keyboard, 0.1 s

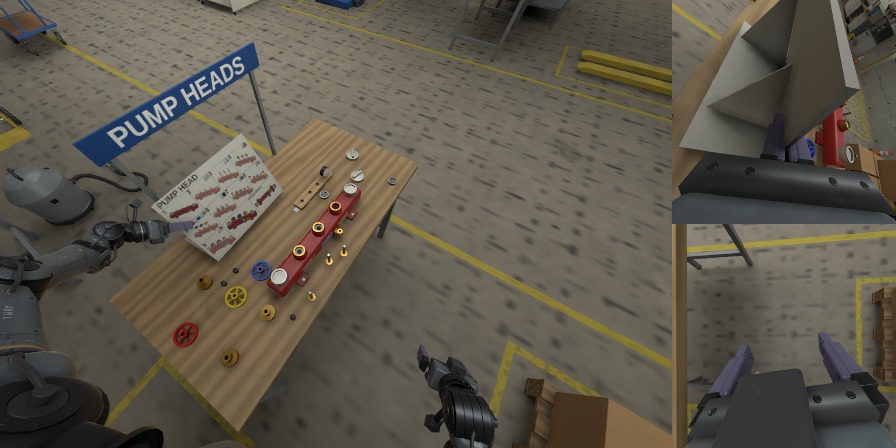R 278 735 11, 20 88 43, 91 0 -42, 94. L -524 737 431, 66 56 51, 75 -50 -43, 7. Base. Head 25 60. Camera 1745, 0 86 51, 100 0 0

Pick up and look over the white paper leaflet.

L> r3 x7
